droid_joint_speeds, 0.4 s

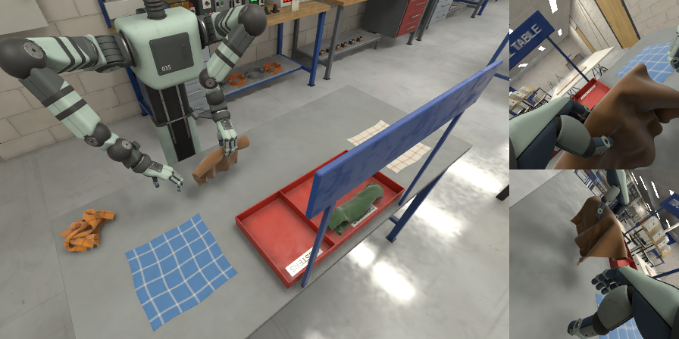R joints 124 41 6 116 -11 -1 -89, 430 -220 90, 0 0 -100, 56 83 0, 66, tips 13 0 104, 18 78 105, 3 78 105, -11 79 103. L joints 112 2 50 121 56 46 28, 452 3 136, 16 -19 -97, -99 2 -16, 15, tips 15 -18 105, 17 -48 105, 1 -42 107, -11 -40 103. Torso joints 839. Base. Camera 1086 -309 770, -57 40 -72, 58 82 -1

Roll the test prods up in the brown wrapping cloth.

[0.00, 0.00, 0.00, 0.00, 0.00, -0.01, -0.01, 0.18, 0.000, 0.000, 0.000, 0.000, 0.000, 0.000, 0.000, 0.000, 0.000, 0.000, 0.000, 0.000, 0.00, 0.00, 0.00, 0.00, 0.00, 0.01, 0.00, 1.00, 0.000, 0.000, 0.000, 0.000, 0.000, 0.000, 0.000, 0.000, 0.000, 0.000, 0.000, 0.000, 0.000, 0.000, 0.000, 0.000]
